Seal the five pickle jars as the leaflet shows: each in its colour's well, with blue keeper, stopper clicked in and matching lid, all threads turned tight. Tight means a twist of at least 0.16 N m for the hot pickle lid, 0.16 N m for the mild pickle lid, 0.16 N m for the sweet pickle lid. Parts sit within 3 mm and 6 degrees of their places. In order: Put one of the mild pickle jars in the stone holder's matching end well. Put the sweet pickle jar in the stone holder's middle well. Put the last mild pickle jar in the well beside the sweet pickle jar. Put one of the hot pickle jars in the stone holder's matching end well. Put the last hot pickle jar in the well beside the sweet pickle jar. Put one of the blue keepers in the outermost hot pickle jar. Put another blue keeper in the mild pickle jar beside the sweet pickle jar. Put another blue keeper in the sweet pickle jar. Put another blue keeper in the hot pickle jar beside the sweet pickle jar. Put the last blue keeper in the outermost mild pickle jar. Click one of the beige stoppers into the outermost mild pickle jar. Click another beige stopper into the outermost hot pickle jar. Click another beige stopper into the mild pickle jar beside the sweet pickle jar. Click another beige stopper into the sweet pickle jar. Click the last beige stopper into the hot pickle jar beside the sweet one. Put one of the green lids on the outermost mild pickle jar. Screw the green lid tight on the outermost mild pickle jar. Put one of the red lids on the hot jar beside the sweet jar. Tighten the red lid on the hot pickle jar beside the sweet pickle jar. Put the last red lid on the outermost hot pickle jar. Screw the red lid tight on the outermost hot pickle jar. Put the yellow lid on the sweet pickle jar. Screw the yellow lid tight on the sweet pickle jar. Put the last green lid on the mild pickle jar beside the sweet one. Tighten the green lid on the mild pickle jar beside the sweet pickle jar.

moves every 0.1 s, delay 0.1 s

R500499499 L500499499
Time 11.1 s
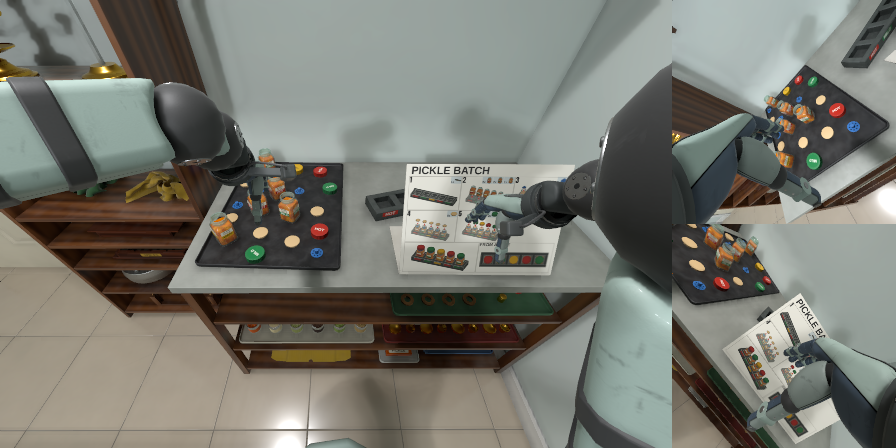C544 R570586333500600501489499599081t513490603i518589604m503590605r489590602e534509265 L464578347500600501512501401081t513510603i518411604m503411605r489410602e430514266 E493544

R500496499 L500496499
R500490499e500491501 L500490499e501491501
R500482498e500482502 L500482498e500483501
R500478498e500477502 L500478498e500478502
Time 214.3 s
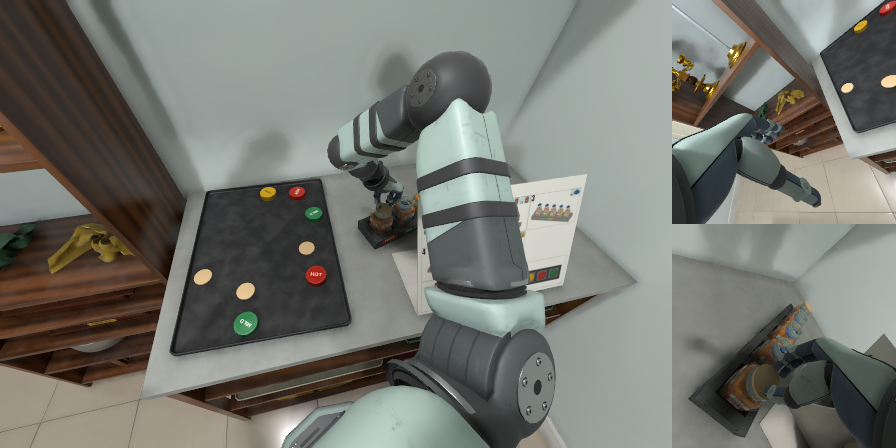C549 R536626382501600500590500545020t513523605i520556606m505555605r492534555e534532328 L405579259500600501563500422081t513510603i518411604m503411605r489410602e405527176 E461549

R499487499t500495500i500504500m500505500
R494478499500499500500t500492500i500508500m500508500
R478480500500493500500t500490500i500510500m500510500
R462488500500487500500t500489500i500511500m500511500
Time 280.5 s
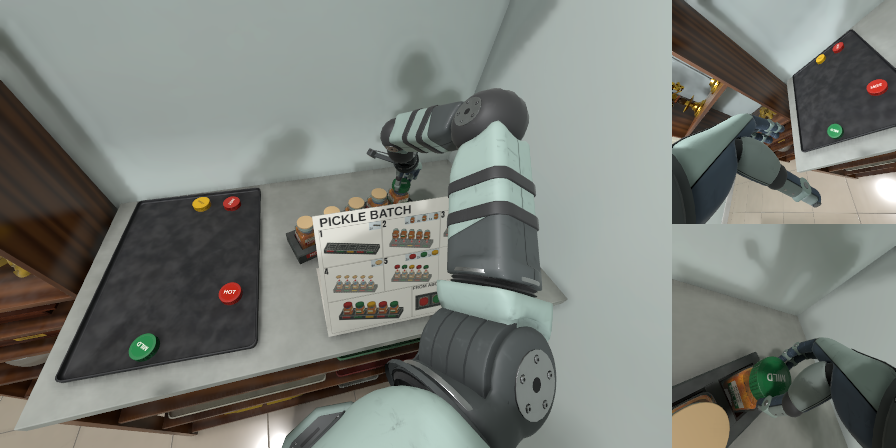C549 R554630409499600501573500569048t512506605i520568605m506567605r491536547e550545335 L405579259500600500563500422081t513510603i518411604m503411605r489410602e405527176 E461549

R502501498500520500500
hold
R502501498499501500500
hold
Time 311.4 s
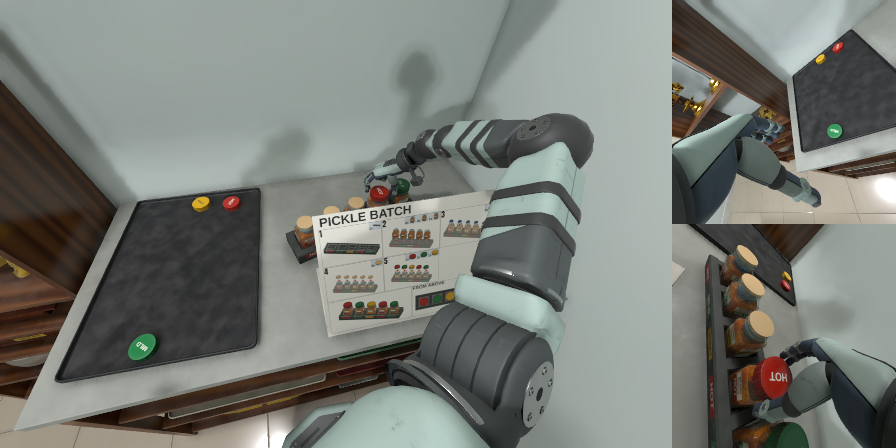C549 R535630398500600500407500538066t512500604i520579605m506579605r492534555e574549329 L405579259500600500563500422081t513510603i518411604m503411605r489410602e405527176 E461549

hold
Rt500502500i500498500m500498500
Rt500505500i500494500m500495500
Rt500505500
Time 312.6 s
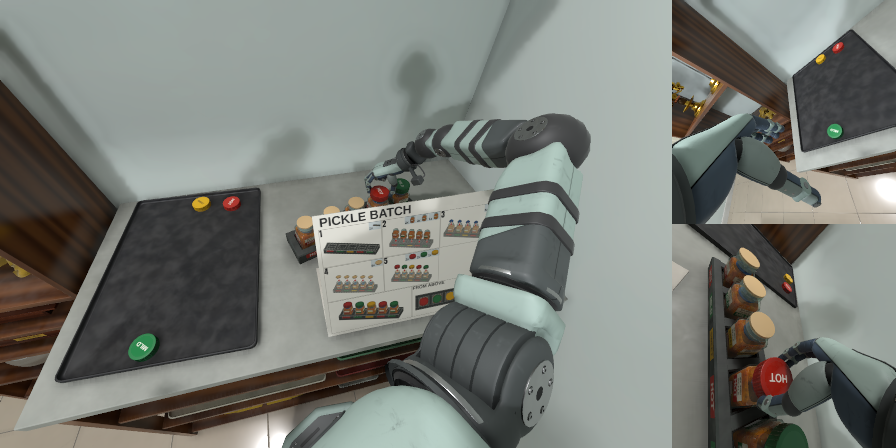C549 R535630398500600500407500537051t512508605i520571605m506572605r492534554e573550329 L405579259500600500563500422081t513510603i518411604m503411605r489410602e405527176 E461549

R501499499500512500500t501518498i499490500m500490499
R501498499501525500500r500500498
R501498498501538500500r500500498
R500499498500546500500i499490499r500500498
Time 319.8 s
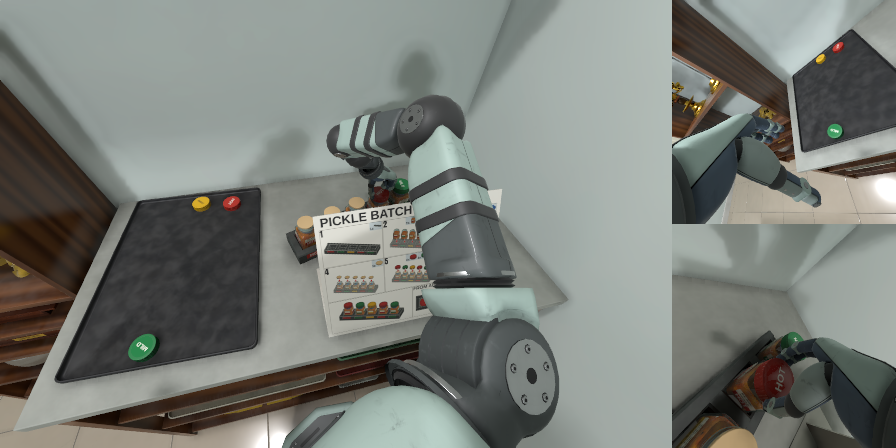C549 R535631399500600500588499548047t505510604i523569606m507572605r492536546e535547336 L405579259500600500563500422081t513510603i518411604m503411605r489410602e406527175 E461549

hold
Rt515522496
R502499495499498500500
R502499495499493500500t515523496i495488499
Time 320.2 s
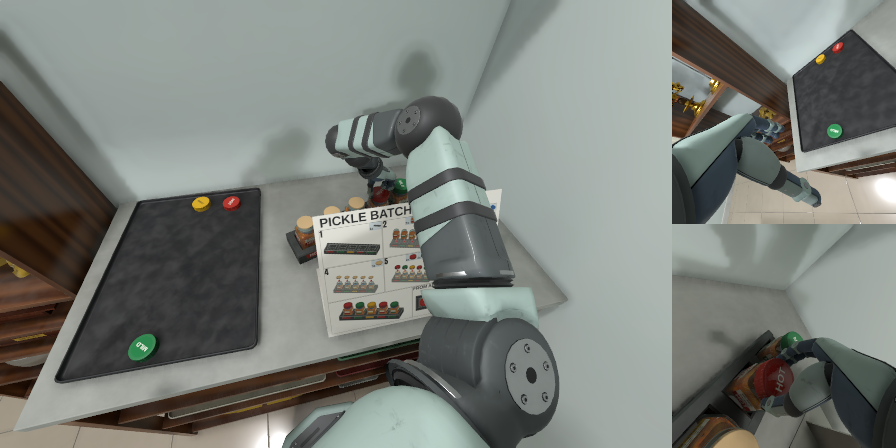C549 R534631399500600501588499548048t509510604i522568605m507572605r492536546e534547336 L405579259500600500563500422081t513510603i518411604m503411605r489410602e405527175 E461549

R503498495500490501500
R503497496500489501500
R502497496499489500500t508522496
R502496497499489500500
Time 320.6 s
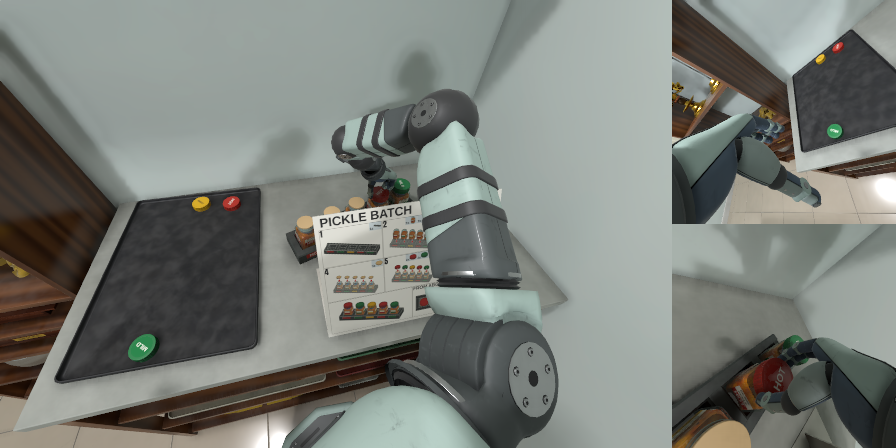C549 R534631398500600501580499560048t517510605i521570605m505571605r492536546e539544335 L405579259500600500563500422081t513510603i518411604m503411605r489410602e405527175 E461549

R501495497500489501500t503522496m499486497
R501495497500490501500
R501493498500494500500t499521496
R500491498500497500500t497521496
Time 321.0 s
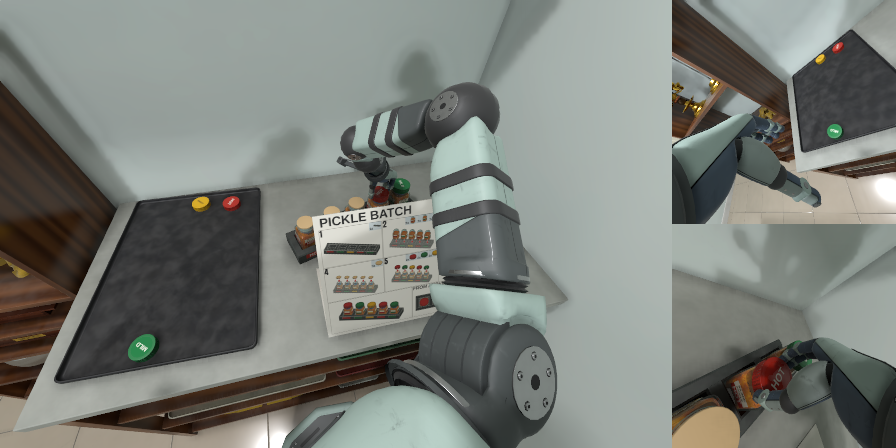C549 R535631398500600500569500572047t521510605i519570606m504570605r492536546e544542334 L405579259500600500563500422081t513510603i518411604m503411605r489410602e405527175 E461549

Rt495521496i499487498m501488497
hold
R500491498501500501500t494521496
R500492498
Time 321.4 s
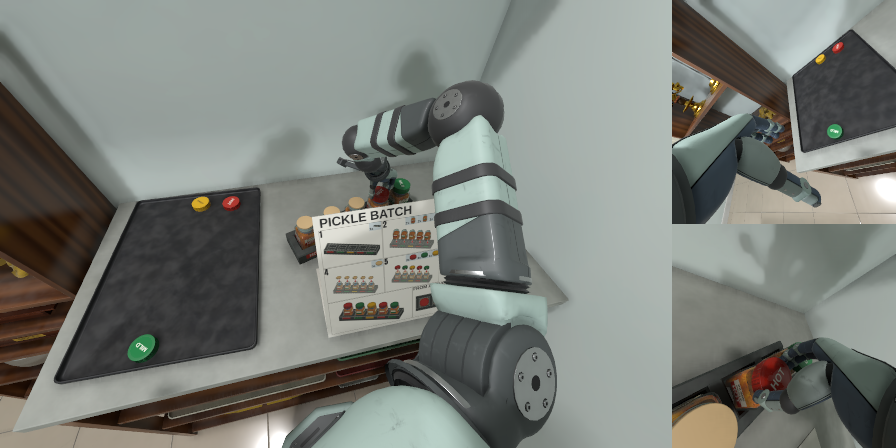C549 R535630398501600499568500573047t520510605i519570605m504569605r492536546e544541333 L405579258500600500563500422081t513510603i518411604m503411605r489410602e405527174 E461549

R500501498
R500506499t498523496i500489499m501488497
R500505500
hold
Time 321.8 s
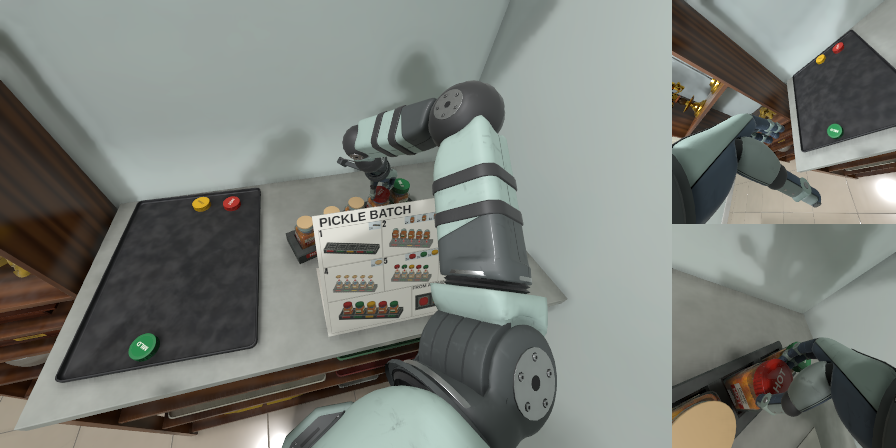C549 R535630398500600500568500573048t515509605i519569605m504570605r492536546e544542334 L405579259500600501563500422081t513510603i518411604m503411605r489410602e405527176 E461549

hold
hold
Rt498523496
R500500499t498517498i499492499m501490498
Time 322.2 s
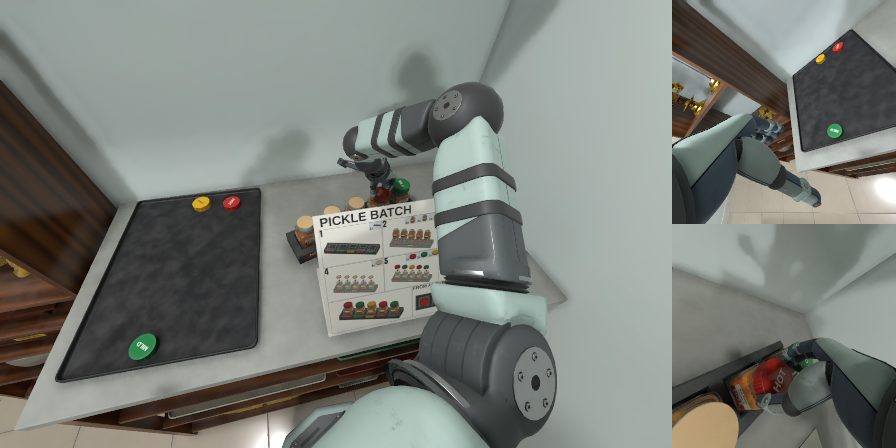C549 R535631398500600500568500574048t515509605i520569605m505570605r492536546e544542334 L405579259500600501563500422081t513510603i518411604m503411605r489410602e405527176 E461549

R500501498t499506500i500497500m500497500
Rt501500500i500501500m500501500
Rt500499500
Ri500501500m500501500
R501499499t499499500
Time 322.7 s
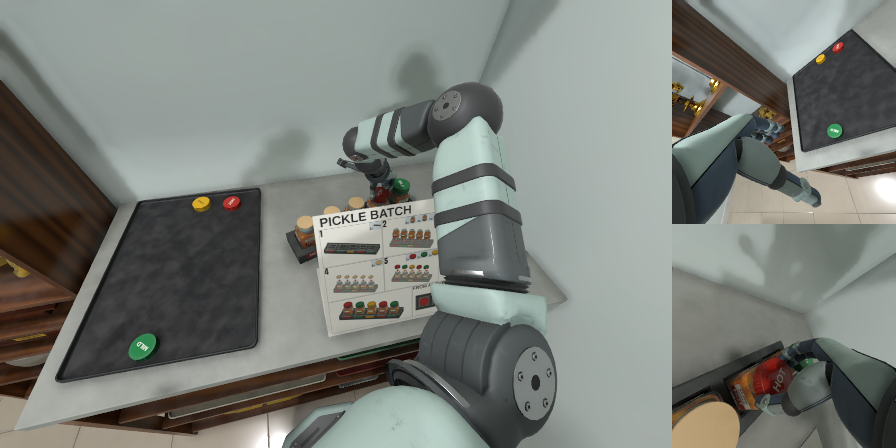C549 R535631398500600500568500574052t515507605i521570605m505572605r492536546e544542334 L405579259500600501563500422081t513510603i518411604m503411605r489410602e405527176 E461549

R501497499t500497500i500503500m500503500
R501490499t499493500i499507500m500507500r500499503
R500483499t498491500i499510500m500509500r500499504
R500478499t498494500i499506500m500505500r500499504
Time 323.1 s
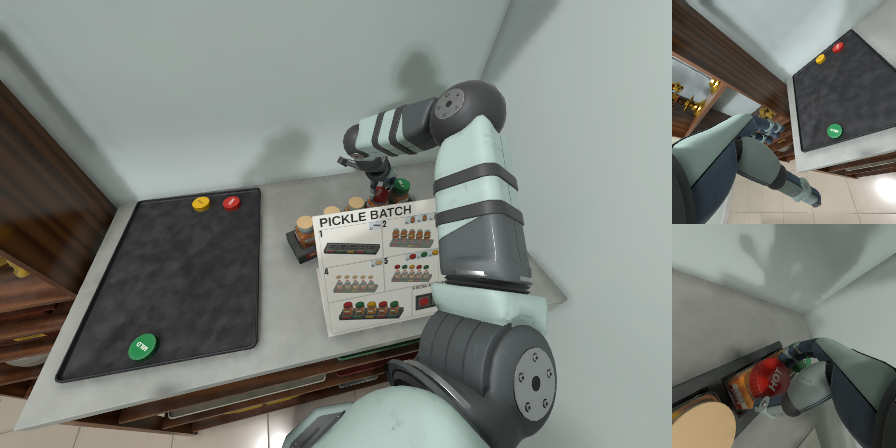C549 R535629398500600500568500574061t514502605i520576605m505576605r492535548e545541334 L405579259500600500563500422081t513510603i518411604m503411605r489410602e405527176 E461549

R500477499t499498500r500499505
R500481499r500499504
R501486499r500499504
R501493499
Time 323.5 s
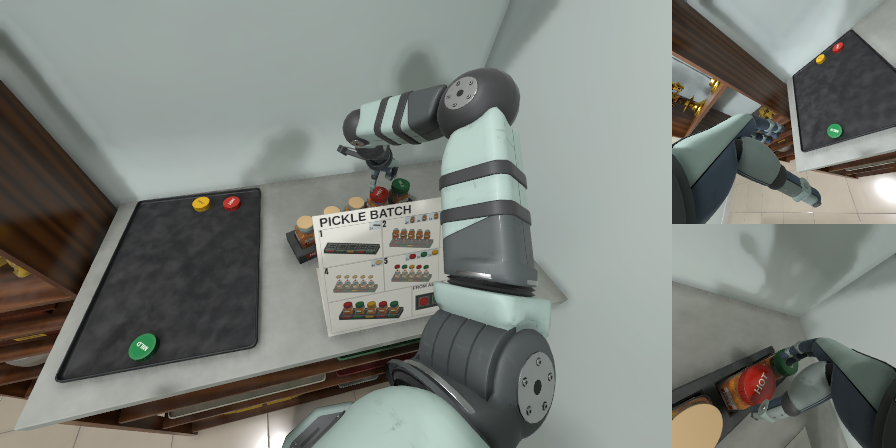C549 R535621398500600500568500574069t513498605i520580605m505580605r492534554e546537332 L405579259500600501563500422081t513510603i518411604m503411605r489410602e405527176 E461549

hold
R500499499
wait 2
B504505507
B511515518
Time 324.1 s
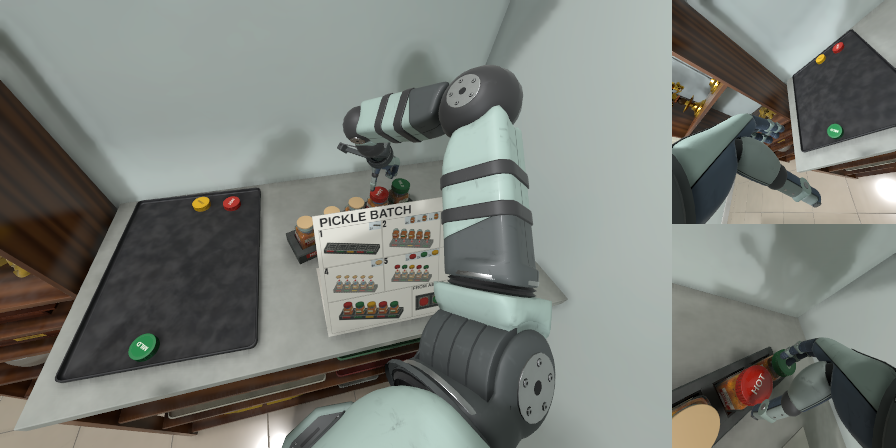C549 R535620398500600500568500574069t513498605i520580605m505580605r492534555e546536331 L405579259500600500563500422081t513510603i518411604m503411605r489410602e405527176 E461549

B520527531
B527536542
B532544553
B535550560
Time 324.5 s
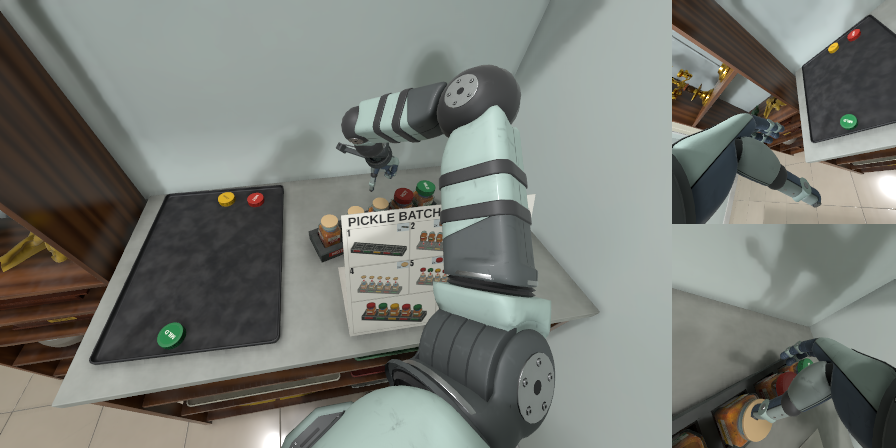C549 R533620398499600500568500574069t513498605i520580605m505580605r492534555e543536331 L404579259500600500563500422081t513510603i518411604m503411605r489410602e403528175 E461549

B537554563
B537554562
B536552561
B533547556
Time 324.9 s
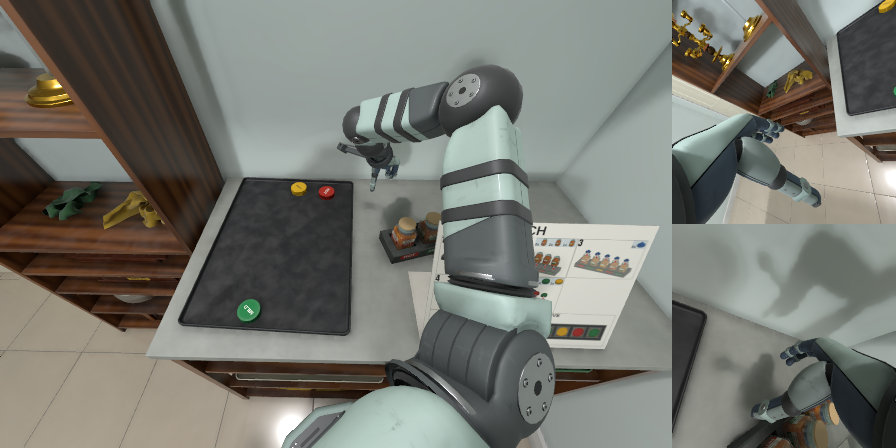C549 R535620398500600500568500574069t513498605i520580605m505580605r492534555e546536331 L405579259500600500563500422081t513510603i518411604m503411605r489410602e405527175 E461549

B528539547
B522531537
B515520524
B507509512
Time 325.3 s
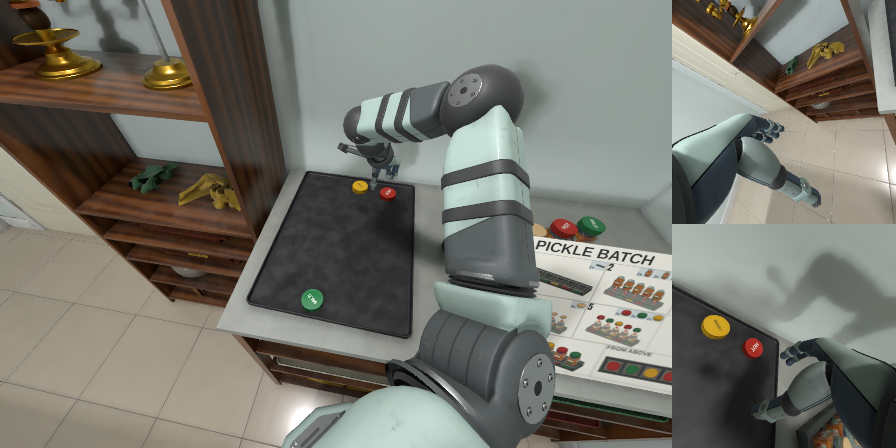C549 R536619398501600500568500574069t513498605i520580605m505580605r492534555e548536331 L406580259501600501563500422081t513510603i518411604m503411605r489410602e407527175 E461549

hold
hold
hold
hold
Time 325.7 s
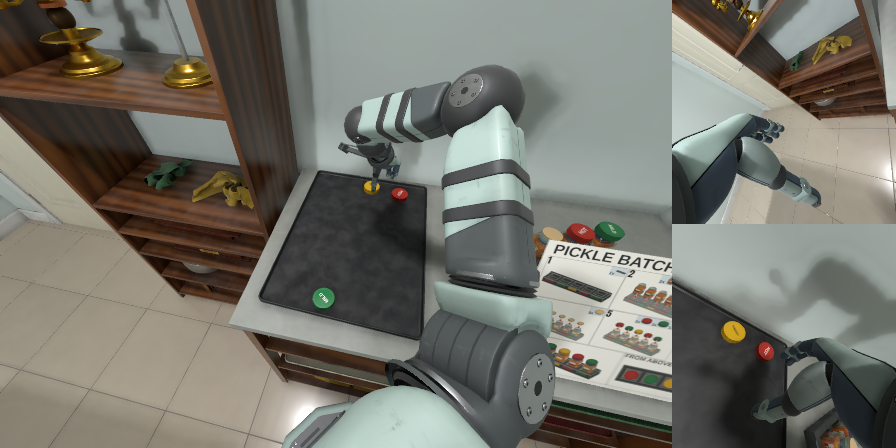C549 R535620398500600500568500573069t513498605i520580605m505580605r492534555e546536331 L405579259500600501563501422081t513510603i518411604m503411605r489410602e405527176 E461549

hold
hold
hold
hold
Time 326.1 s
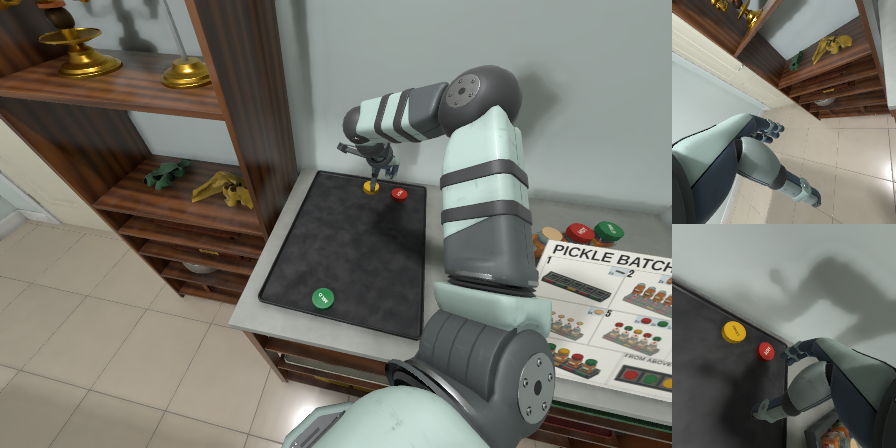C549 R535620398500600500568500574069t513498605i520580605m505580605r492534555e546536331 L405579259500600500563500422081t513510603i518411604m503411605r489410602e406527176 E461549

hold
hold
R506504506500497500500
R513510515500493500500
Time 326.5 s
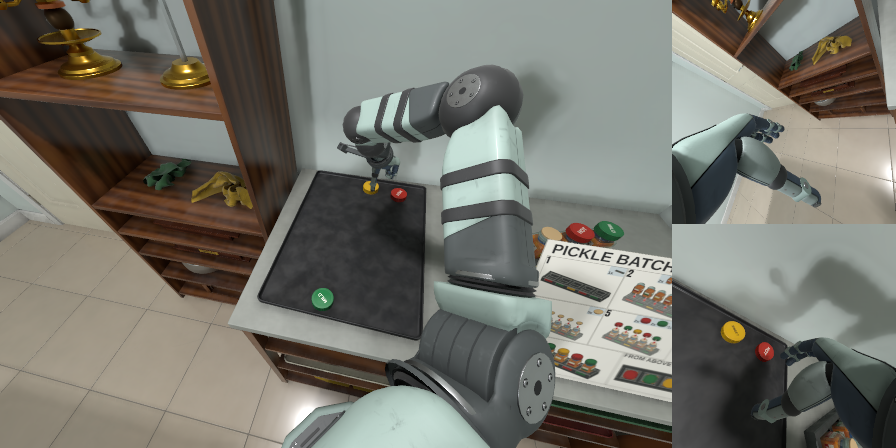C549 R535620398500600500568500574069t513498605i520580605m505580605r492534555e546536331 L405579259500600501563500422081t513510603i518411604m503411605r489410602e405527176 E461549

R523517524500490500500
R528522529500487500500
R531525533501486500500
R531525534501485501500
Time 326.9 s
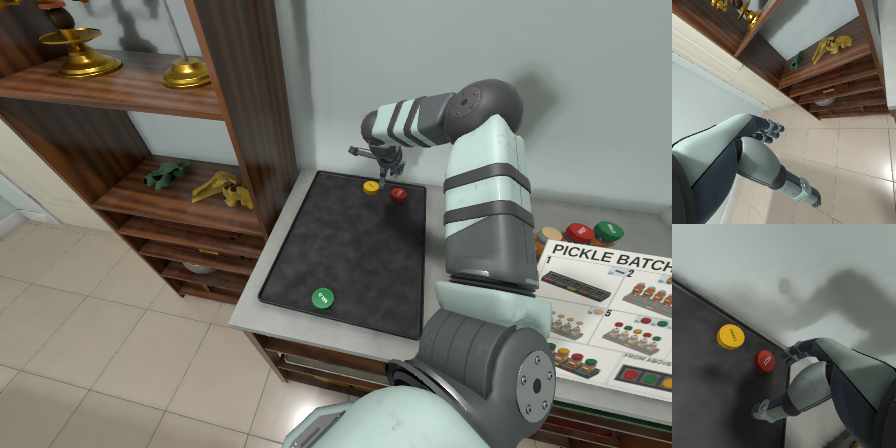C549 R543626407500600499557500582069t513498605i520580605m505580605r492534555e550542334 L405579259500600501563500422081t513510603i518411604m503411605r489410602e405527176 E461549

R529522531501486501500
R525519526501488500500
R519514520501491500500
R512509513501494500500
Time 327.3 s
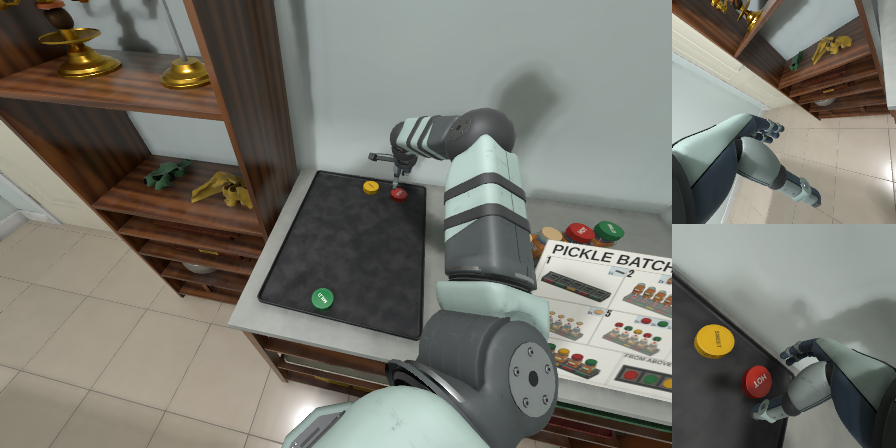C549 R554636421500600500540500592069t513498605i520580605m505580605r492534555e554553337 L405579259500600501563500422081t513510603i518411604m503411605r489410602e405527176 E461549

R506503506
R502500500500499500500
hold
hold
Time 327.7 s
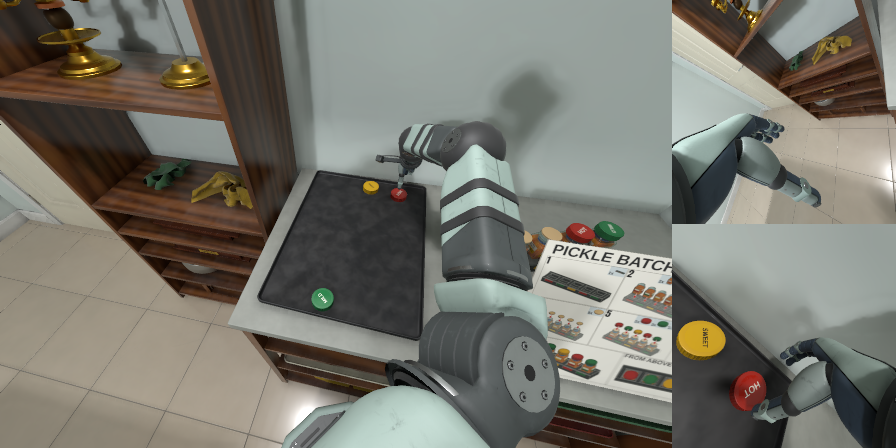C549 R558639424500600500535500594069t513498605i520580605m505580605r492534555e554557338 L405579259500600500563500422081t513510603i518411604m503411605r489410602e405527176 E461549

R501509498
R502520497
R503528496
R502529497
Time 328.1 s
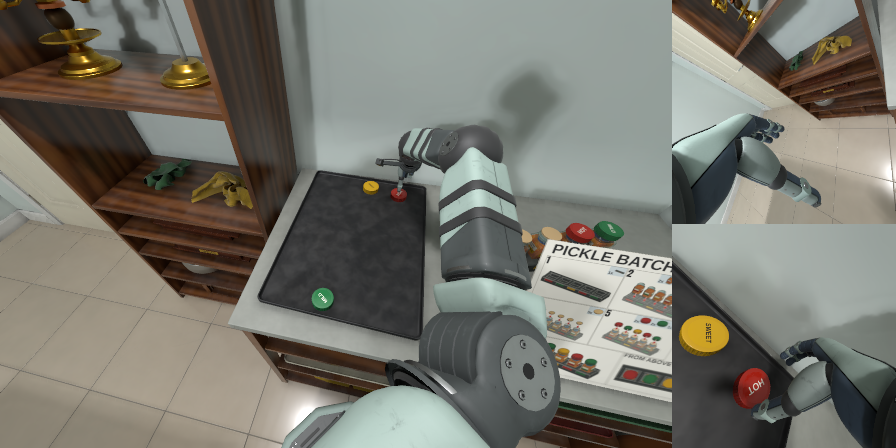C549 R558643424500600500535500594069t513498605i520580605m505580605r492534555e554560339 L405579259500600501563500422081t513510603i518411604m503411605r489410602e405527176 E461549

R501524497
R500516498
R500508498
hold
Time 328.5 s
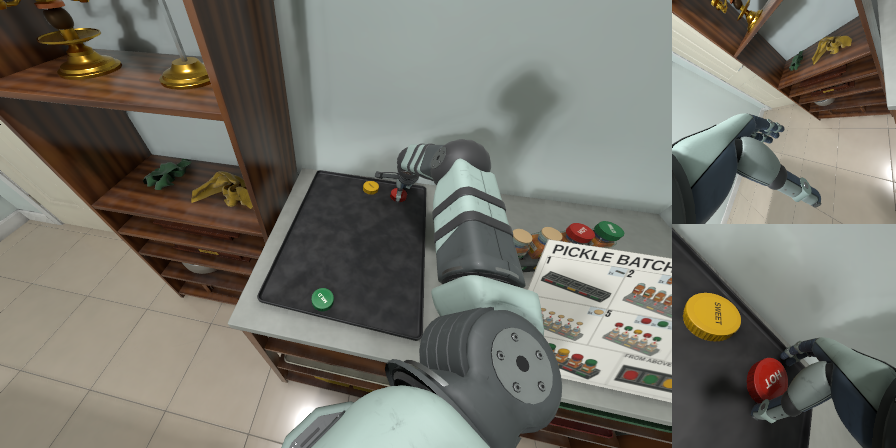C549 R559653423500600500535500594069t513498605i520580605m505580605r492534555e553566340 L405579259500600500563500422081t513510603i518411604m503411605r489410602e405527176 E461549

hold
R500499499
hold
hold
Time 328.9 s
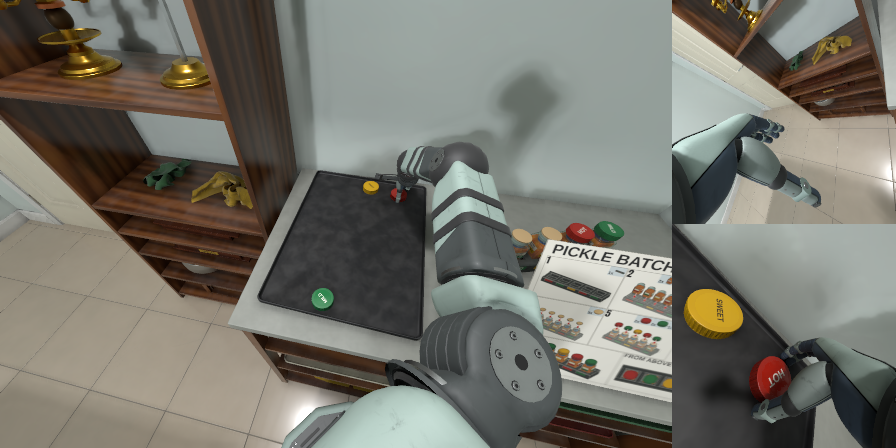C549 R559654423500600500535500594069t513498605i520580605m505580605r492534555e553567340 L405579259500600500563500422081t513510603i518411604m503411605r489410602e405527176 E461549

Rt500501500i500498500m500498500
Rt500504500i500495500m500495500
Ri500495500
Rt499504500i500495500m500495500
Rt499504500i500495500m500495500
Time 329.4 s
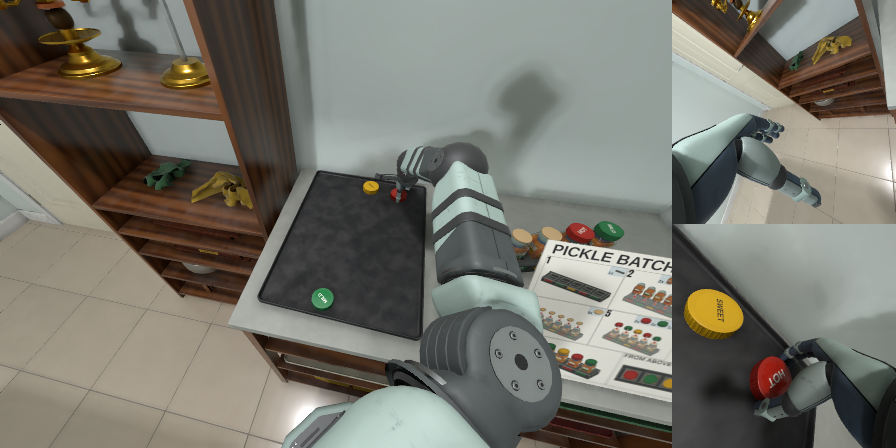C549 R559654423500600500535500594061t513502605i520575605m505575605r492534555e553567340 L405579259500600500563500422081t513510603i518411604m503411605r489410602e405527176 E461549

Ri500495500m500495500
Rt500504500i500495500m500495500
Ri500495500m500495500
Rt500498500i501500500m500495500
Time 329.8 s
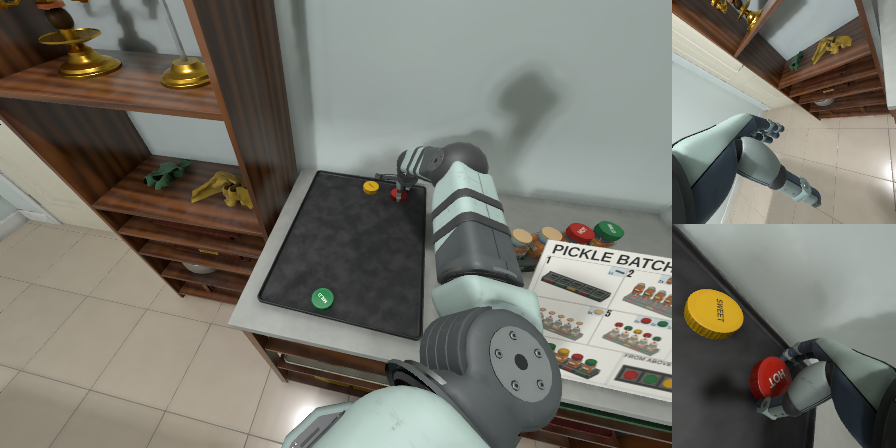C549 R559654423500600500535500594053t512505605i520570605m505570605r492534555e553567340 L405579259500600500563500422081t513510603i518411604m503411605r489410602e405527176 E461549

Rt500502500i500499500m500499500
Rt501510500i500496500m500497499r500500499
Rt501518499i499492500m500495499r500500497
R500498498t501519498i499491499m500493498
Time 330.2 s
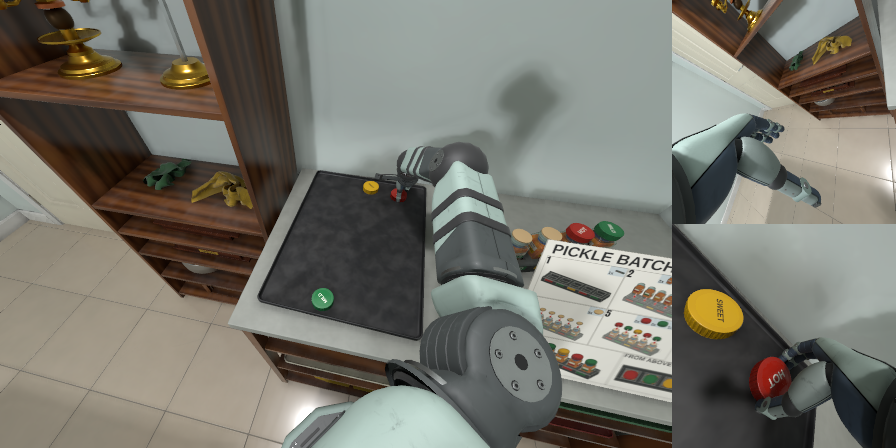C549 R559654423500600500535500594051t513505605i520569605m505568605r492534555e553567340 L405579259500600500563500422081t513510603i518411604m503411605r489410602e405527176 E461549

R498493496t501519498i499490499m500491498
R496486494500499500500r500500498
R492476491500498500500t500518498r500500498
R490467488500497500500r500500498
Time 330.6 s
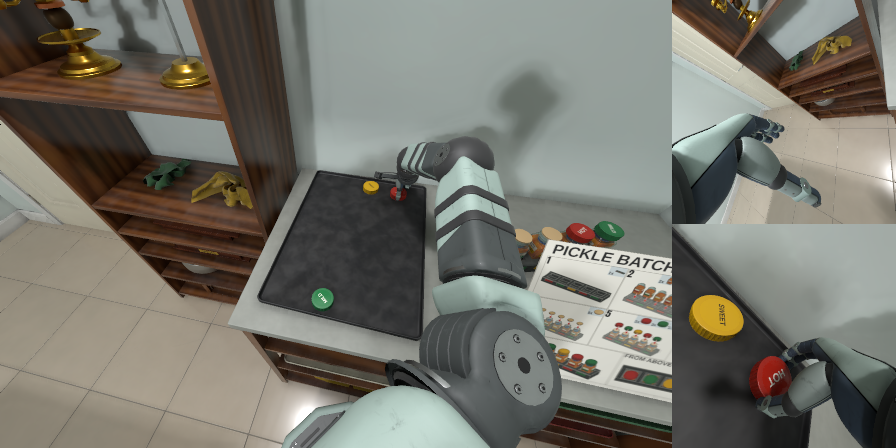C549 R557651422500600500534500594049t513507605i520569605m505568605r492534552e554564340 L405579259500600500563500422081t513510603i518411604m503411605r489410602e405527176 E461549

R486457485501496500500
R485451482500495500500r500500498
R484448481500495500500
R484449482500495500500e511467482
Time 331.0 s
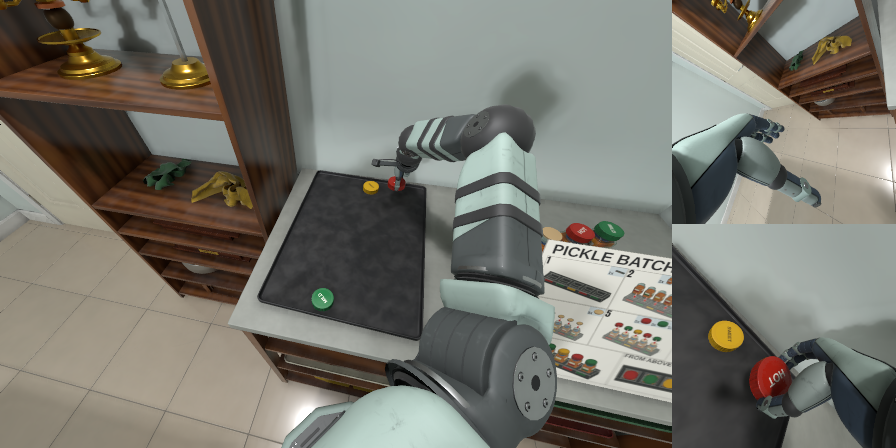C549 R552633416500600500528500596049t512507605i520569605m505568605r492534549e559549335 L405579259500600500563500422081t513510603i518411604m503411605r489410602e405527176 E461549

R485452483500495500500r500501499
R488459485499496500500
R491470489
R494480492500498500500
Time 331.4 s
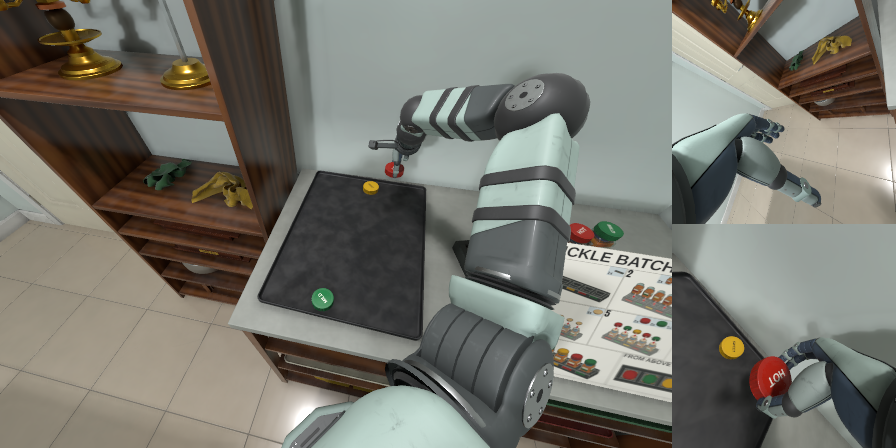C549 R546615410500600500522500597049t512507605i520569605m505568605r492534548e563537328 L405579259500600500563500422081t513510603i518411604m503411605r489410602e405527176 E461549

R497490496r500501499
R499495498
hold
hold
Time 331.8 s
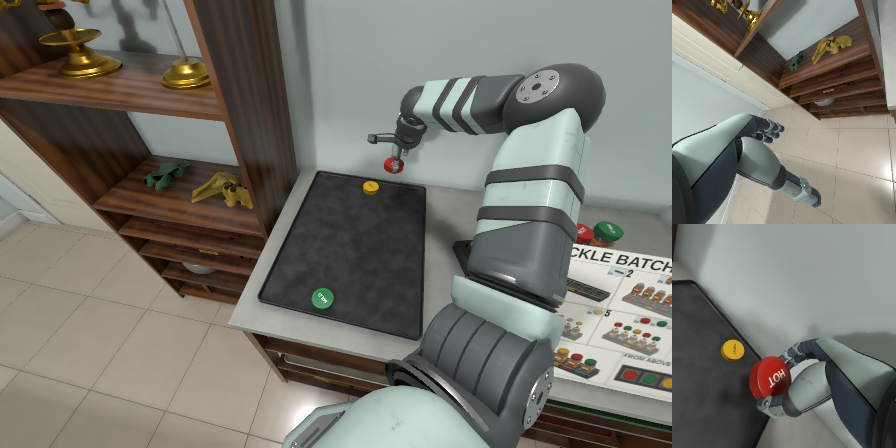C549 R545612409500600500521500598049t512507605i520569605m505568605r492535547e563534325 L405579259500600500563500422081t513510603i518411604m503411605r489410602e405527176 E461549

hold
B502503494
B505507482
B508513468
B511518456
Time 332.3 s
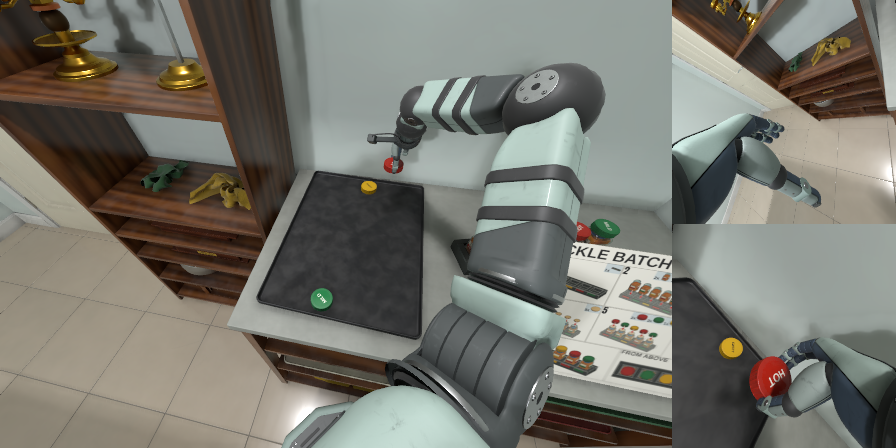C549 R545612409499600500521500598049t512507605i520569605m505568605r492535547e562534325 L405579259500600501563501422081t513510603i518411604m503411605r489410602e404527176 E461549

B514522445
B517525435
B519528428
B521531423
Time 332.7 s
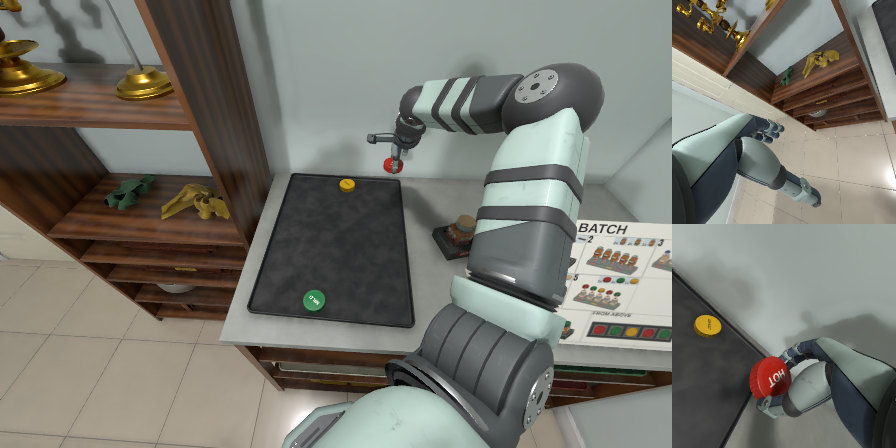C549 R545612409500600500521500598049t512507605i520569605m505568605r492535547e563534326 L405579259500600501563500422081t513510603i518411604m503411605r489410602e405528176 E461549

B521531421
B522531420
B521530423
B519529428
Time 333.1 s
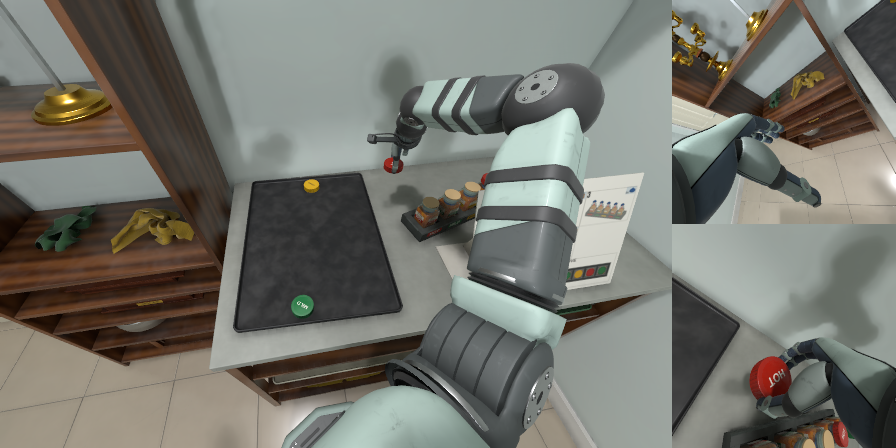C549 R545612409500600500521500598049t512507605i520569605m505568605r492535547e563534326 L405579259500600500563500422081t513510603i518411604m503411605r489410602e405527176 E461549

B517526434
B515522443
B512518454
B509514466
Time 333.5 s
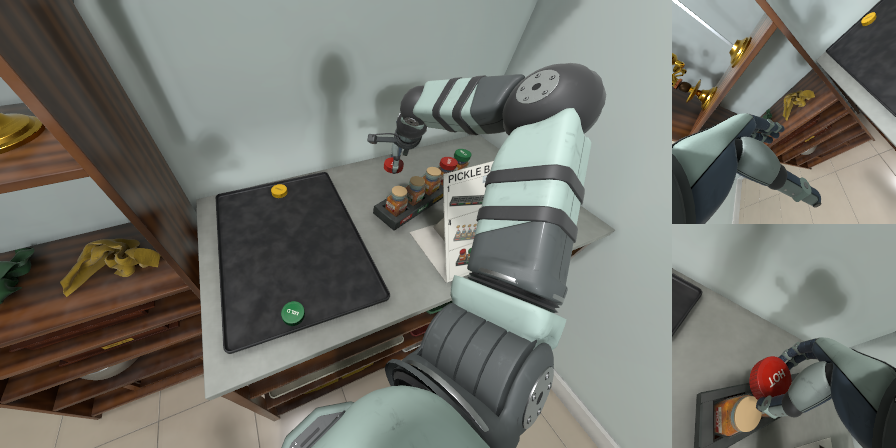C549 R545612409500600500521500598049t512507605i520569605m505568605r492535547e564534326 L405579259500600501563500422081t513510603i518411604m503411605r489410602e405527176 E461549

B505508479
hold
hold
hold
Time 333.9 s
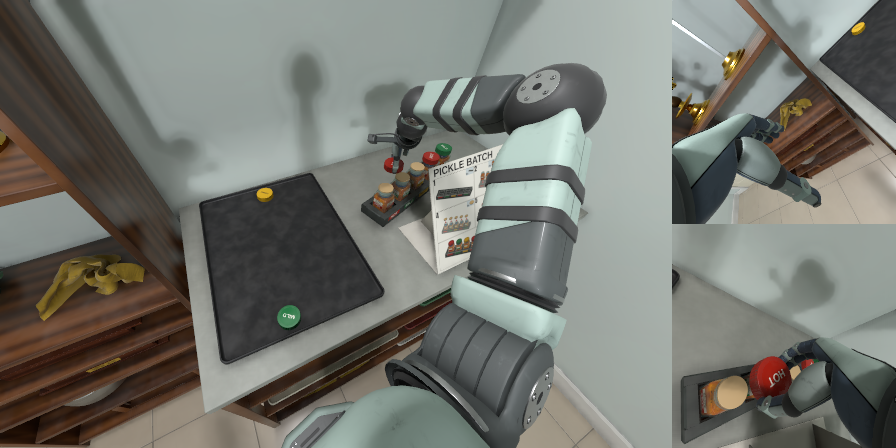C549 R545612409500600500521500598049t512507605i520569605m505568605r492535547e564534325 L405579259500600500563500422081t513510603i518411604m503411605r489410602e406527176 E461549

hold
hold
R499499499500500499500
hold
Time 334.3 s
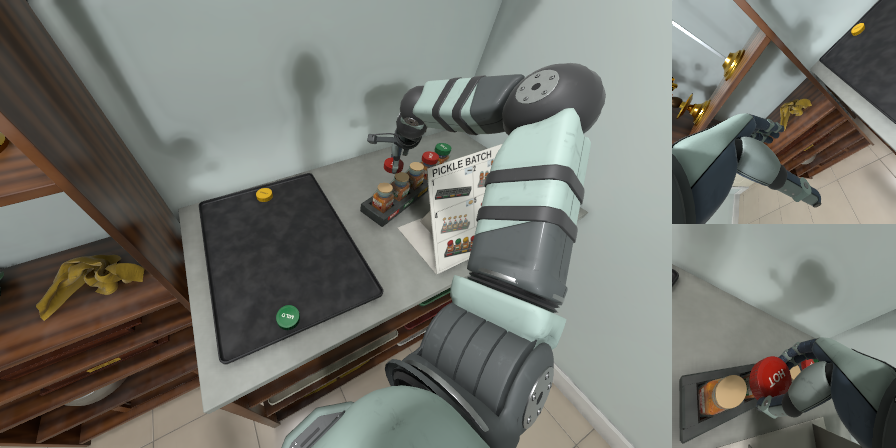C549 R545612409499600500521500598049t512507605i520569605m505568605r492535547e563534325 L405579259500600500563500422081t513510603i518411604m503411605r489410602e405527176 E461549

hold
R497507496
R494516493
R491524491
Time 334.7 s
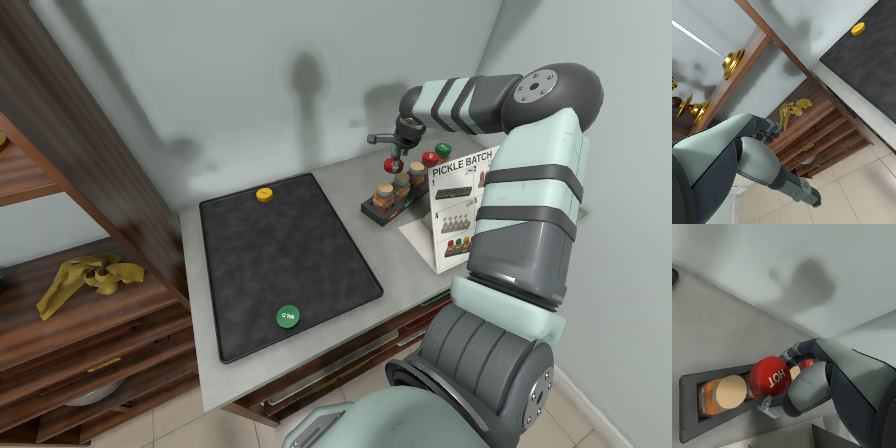C549 R544613409500600500521500598049t512507605i520569605m505568605r492535547e563534326 L405579259500600500563500422081t513510603i518411604m503411605r489410602e405527176 E461549

R491527491
R494525493
R497521496
R499515498
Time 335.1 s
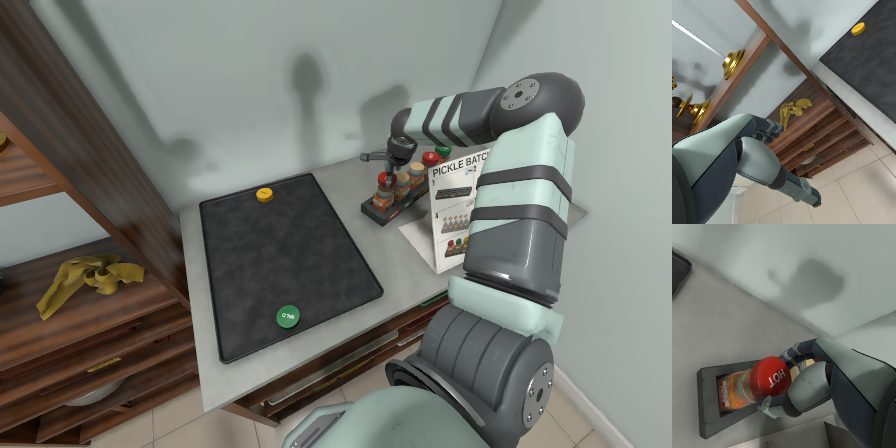C549 R541624406500600500521500598049t512507605i520569605m505568605r492535547e562538328 L405579259500600500563500422081t513510603i518411604m503411605r489410602e405527176 E461549

R500511499
R500505499
hold
hold
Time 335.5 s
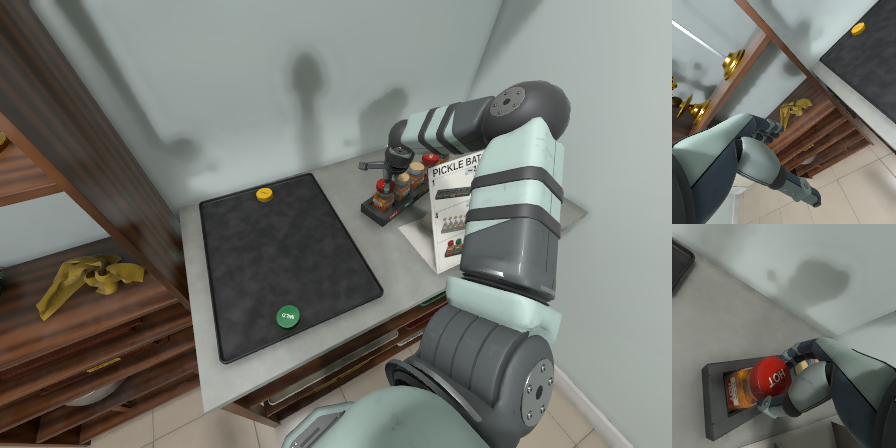C549 R541629406500600500521500598049t512507605i520569605m505568605r492535547e561540330 L405579259500600500563500422081t513510603i518411604m503411605r489410602e405527176 E461549

hold
R501501498
R501504499
R500505499
R500502499500502500500
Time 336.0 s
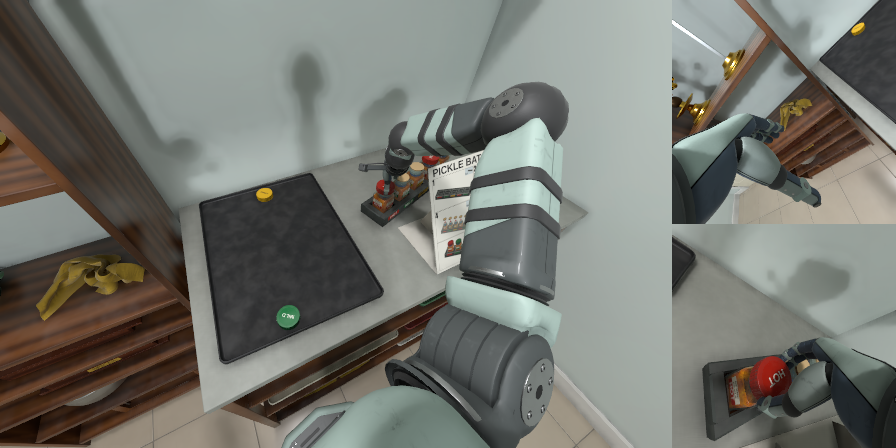C549 R541630406500600500521500598049t512507605i520569605m505568605r492535547e561540330 L405579259500600501563500422081t513510603i518411604m503411605r489410602e405527176 E461549

R500500498500512500500
R500500498500525500500
R500501498500536500500
R500501497500544500500
